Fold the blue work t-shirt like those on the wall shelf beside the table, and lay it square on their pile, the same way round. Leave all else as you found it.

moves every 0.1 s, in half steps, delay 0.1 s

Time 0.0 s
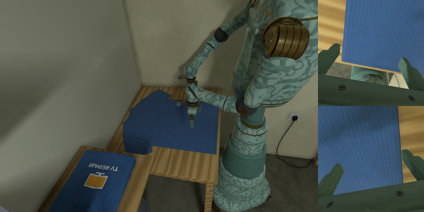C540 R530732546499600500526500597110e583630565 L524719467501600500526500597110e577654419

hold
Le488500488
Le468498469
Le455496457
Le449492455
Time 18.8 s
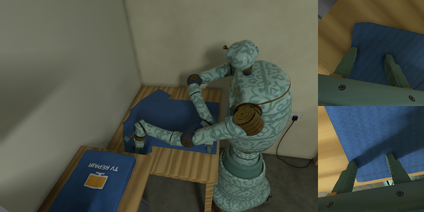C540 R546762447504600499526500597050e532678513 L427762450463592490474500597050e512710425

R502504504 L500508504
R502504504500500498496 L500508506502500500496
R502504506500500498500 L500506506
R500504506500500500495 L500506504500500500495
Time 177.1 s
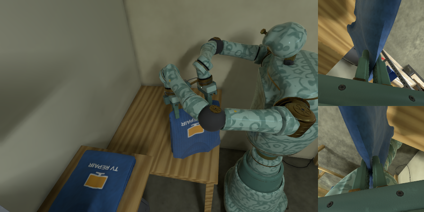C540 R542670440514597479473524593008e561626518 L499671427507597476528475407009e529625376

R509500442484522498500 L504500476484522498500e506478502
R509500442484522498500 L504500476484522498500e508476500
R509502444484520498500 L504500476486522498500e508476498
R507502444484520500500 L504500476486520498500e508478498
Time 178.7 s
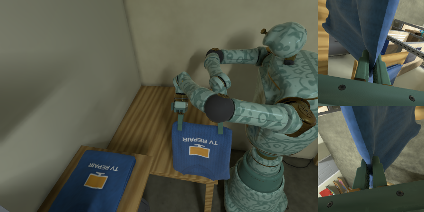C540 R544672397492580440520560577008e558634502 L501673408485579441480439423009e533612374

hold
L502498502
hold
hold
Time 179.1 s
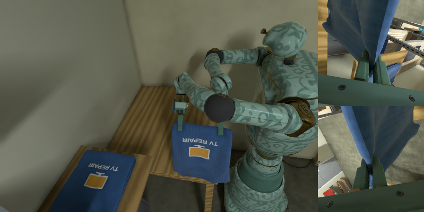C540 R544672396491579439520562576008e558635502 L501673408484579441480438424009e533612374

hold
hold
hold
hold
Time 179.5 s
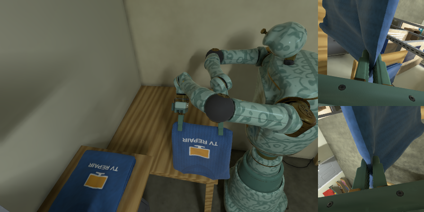C540 R544672396491579439520562576008e558635502 L501673408484579441480438424009e533612374

hold
hold
hold
hold
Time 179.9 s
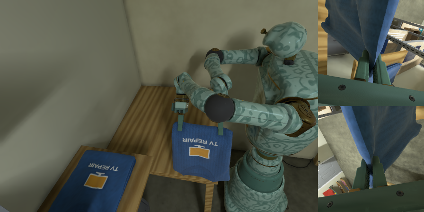C540 R544672396491579439520562576008e558635502 L501673408484579441480439424009e533612374

hold
hold
hold
hold
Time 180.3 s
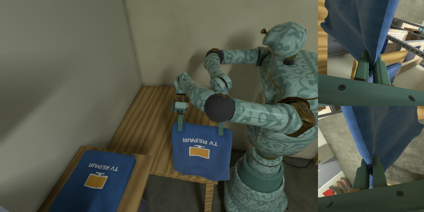C540 R544672396491579439520562576008e558635502 L501673408484579441480439424009e533612374

hold
hold
hold
hold
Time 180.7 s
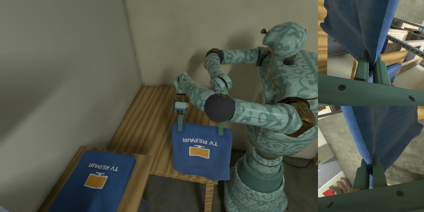C540 R544672396491579439520562576008e558635502 L501673408484579441480439424009e533612374

hold
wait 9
R502510504 L502510504498502500500
R504520508 L504522508
R506528514498500500500 L506530514
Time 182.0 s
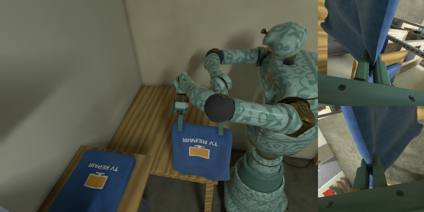C540 R544673397491579439520562576008e558635502 L501673408484579440480438424009e533612374

R506530518 L506530518498502500500
R506530522498500500500 L506530522
R508530524498500500500e502530526 L508530524498500500500
R510526528 L510526528
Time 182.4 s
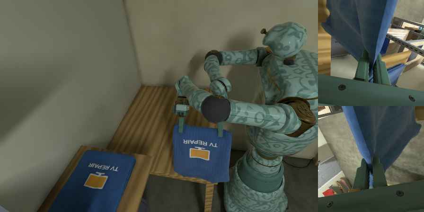C540 R545679400491578438520562575008e558640506 L502680412483578440479437425009e531616378

R511524534 L511524534498500500500
R513522540498500500500 L513522542
R513522544 L513522544
R513524546 L511522544498500502500
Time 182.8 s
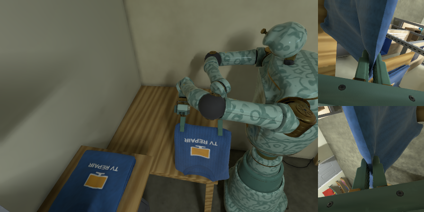C540 R548685408491577437520564575008e559645516 L505686420484577439479437426009e530620388

R513524542 L511524542
R511528538498500500500 L511528538
R509530534 L511530534
R510534530 L510532530498502500500
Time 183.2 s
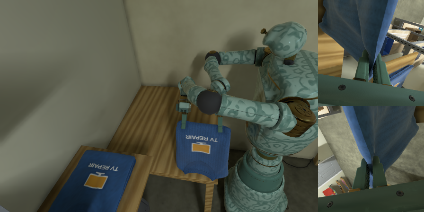C540 R550691417490576436520564574008e562650525 L507692428483577438480436426009e530624397

R510534528498500502500 L508534528
R510536526 L508536526
R508538524 L508538526498500502500
R506538522498502500500 L508536522
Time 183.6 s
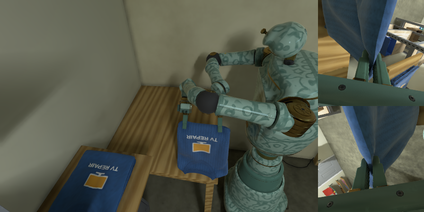C540 R551698422490576435519565573008e565655530 L509699434483576437479435427009e530629402

R508538520 L508538520
R508536518498500500500 L506536516498500500500
R506534514 L504534514
R504534512 L504532512
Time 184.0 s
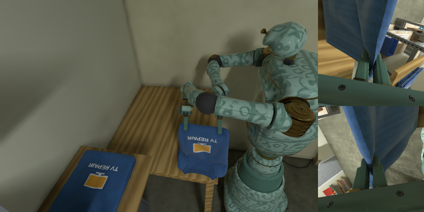C540 R553706427489575435520566572008e568661534 L510707438483575436480434428009e531635408

R504530510 L504528510
R502516506498500500500 L502516506
R502504502
hold
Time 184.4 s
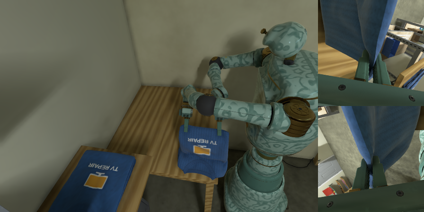C540 R553712429490574434520567572008e571666536 L510713440483575436480433428009e532640411

hold
hold
hold
hold
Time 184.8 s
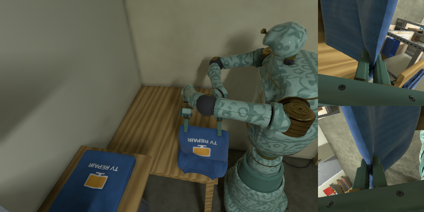C540 R553712429490574434520567572008e571666537 L510713440483575436480434428009e532640411

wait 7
B500497500
B500487500
B500473500
B500462500
L504498508 B500457500
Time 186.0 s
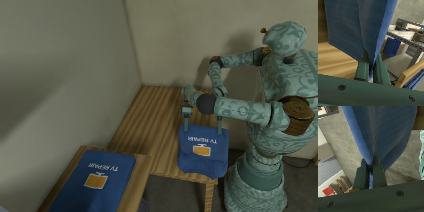C540 R554712433490575434520566572008e572666542 L511713444483575436480434428009e533640416

B500459500
B500467500
B500481500
hold
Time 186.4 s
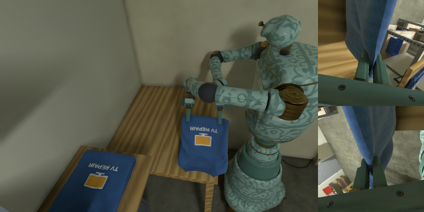C540 R559711451490574434520567572008e577666558 L516713462483575436480433428009e537640432

hold
hold
hold
hold
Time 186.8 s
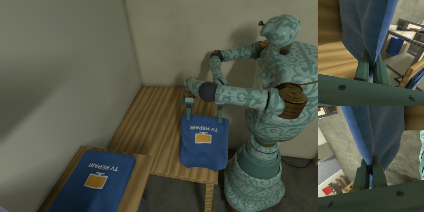C540 R559712451490574434520567572008e577666559 L516713462483575436480434428009e538640434

hold
R500500498
hold
hold
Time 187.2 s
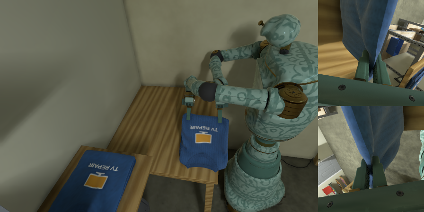C540 R559712452490574434520567572008e577666559 L517713463483575436480434428009e538640434

hold
hold
R500504500 L500504500
R500518500e500528500 L500520500e496518502
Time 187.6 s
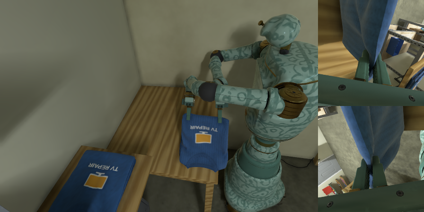C540 R559712452490574434520567572008e577666559 L517713463483575436480434428009e538640434

R500536500e498552502 L502538500e492532502
R500550500e496566502 L500552500e490544502
R500552500e498566502 L498552500e490544502
R502546500e496560502 L502546500e490540502
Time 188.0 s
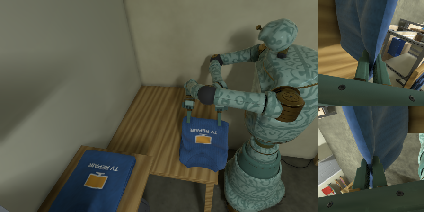C540 R559719452490574434520567572008e577675560 L516720463483575436480434428009e537647434

R502542500e494556502 L502542500e488536502
R502540500e492556502 L502538498e488534502
R500530500e490552500 L500528498e488524500
R500514498e492532500
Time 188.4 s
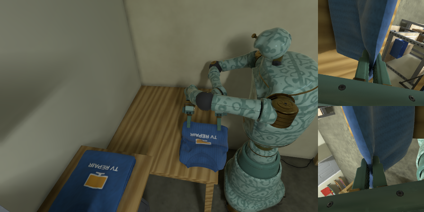C540 R559729452490574434520567572008e576687560 L517730463483575436480434428009e534655435

R502500498e498510500 L502500500
hold
hold
hold
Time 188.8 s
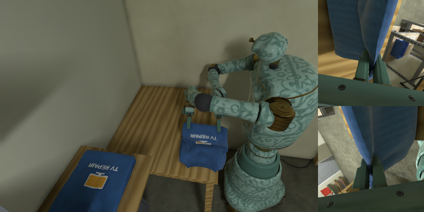C540 R559730452490574434519567572008e575691560 L517731463483575436480434428009e533656434

hold
hold
hold
hold
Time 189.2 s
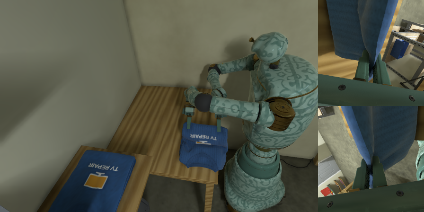C540 R559730452490574434520567572008e575691560 L517732463483575436480434428009e533656435

R500500500
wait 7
R504506510 L504504510
R508514520502500500500 L506512522
R512518528 L510516530500500500500
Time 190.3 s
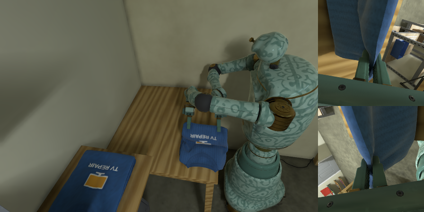C540 R559731452490574434520567572008e575692561 L517732464483575436480434428009e533657435

R512520530502500500500 L510520530502500500500
R509522532502500500500 L509522532
R511524534504500500500 L511524534504500500500
R511526538504500498500 L511526536
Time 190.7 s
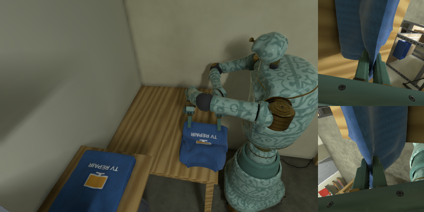C540 R561735459490575435519566573008e580693566 L519736470483575436480434427009e536661441

R511528538504500498500 L511526536504500500500
R513528536504500498500 L511528538504502498500
R513528536504500498500 L511530538504502498500e520544522
R511530536504500498500 L511530536504500500500e522546522
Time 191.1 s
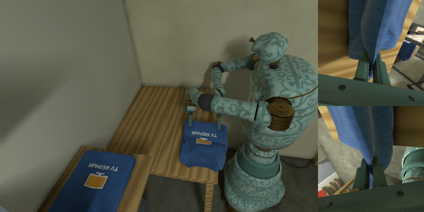C540 R564742468491577437520563575008e586694573 L521743479484577439479437426009e541670449

R511532536504500498500 L511530534506500500500
R509530534506500500500 L511530534
R509530532506500500500 L509530532506502498500
R510528530504500498500 L510528530
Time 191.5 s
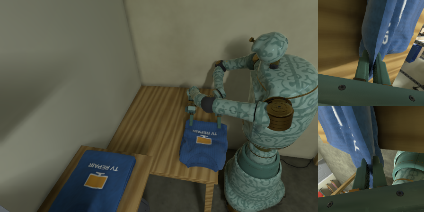C540 R566748474491579440521561577008e591695576 L523748486484579441480439424009e545676453

R510526526504500498500 L508526528506500500500
R508524524504500498500 L508524526
R508522520504500500500 L506520520504500500500
R506512512 L504512512
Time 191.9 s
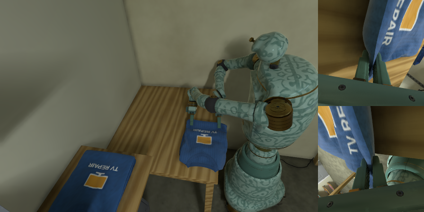C540 R568754481492581442521558579008e596696580 L525755492485581443479441422009e552683459

R502504504
hold
hold
hold
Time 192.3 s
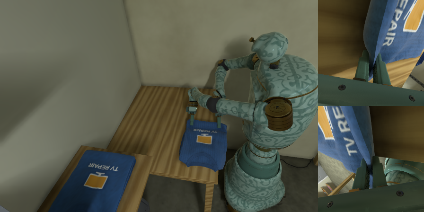C540 R568755482492582443521558579008e596696580 L525756493485582444479442421009e553683460

R502498498500502498514 L502498500502500500513
R502496498500502498528 L502498498502500498527
R502496498
hold
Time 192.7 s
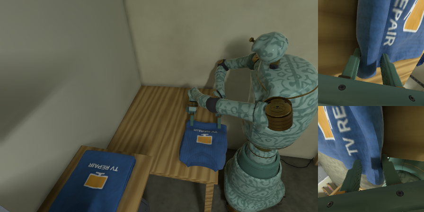C540 R568755482492582443522557579036e596696580 L525756493486582445479443421036e552683459

hold
R500500498502500500514 L500500500500500500514
hold
R502500500 L502498502
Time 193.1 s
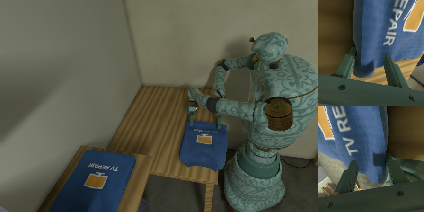C540 R568755481492582443522557579050e596696580 L525756493486582445478443421050e552683459

R504498508504500500500 L504498508504500500500
R506496514508500498500 L504496514508500498500
R506496518510500496500 L504496516512500498500
R506496520512500496500 L506496520514500496500
